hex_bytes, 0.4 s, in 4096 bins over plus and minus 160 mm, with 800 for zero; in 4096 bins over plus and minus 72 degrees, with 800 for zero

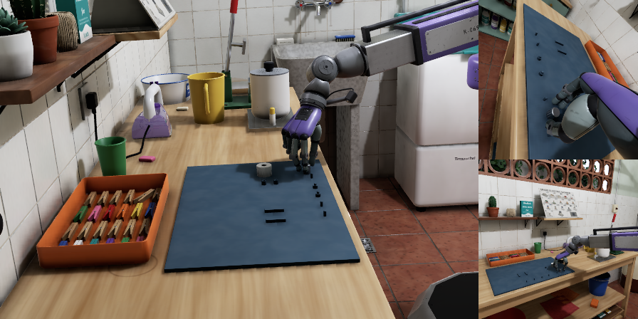R 135 479 1369, 0 100 0, -59 0 -81, 30, tips 15 25 122, 23 70 123, 6 70 123, -9 31 78, -18 32 70. Base. Camera 513, -2 32 95, 100 6 0

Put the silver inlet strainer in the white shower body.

800800800800800800D1580385A8008007917FA8017B77FC800800800800800800800800800
